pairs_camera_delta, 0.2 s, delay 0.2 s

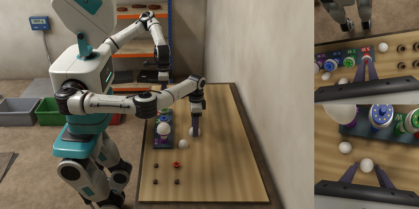R 180 119 1416, 4 85 53, 4 -53 84, 66. L 38 -29 1523, 4 85 53, 4 -53 85, 11. Base. Camera 900, -4 -85 -53

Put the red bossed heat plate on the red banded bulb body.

R: position x=+0 y=+3 z=+2 rotation rx=+0.0 ry=+0.1 rz=+0.0 grip=-25 | L: position x=+0 y=+1 z=+2 grip=+40 | base forward=+0 left=+0 turn_left=+0.0
